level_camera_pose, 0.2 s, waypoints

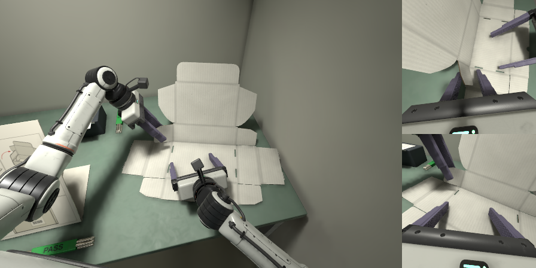R -30 562 351, -23 54 81, 96 0 28, 124. L -143 525 449, 45 89 5, 25 -7 -97, 47. Base. Head 10 50. Camera 582, 0 76 65, 100 0 0
R493641338477554581596500528124 L464631362545589505525493403047 B500500500 E500500

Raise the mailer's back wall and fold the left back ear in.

R494646337478559578596500527124 L464631358544589508527496404065
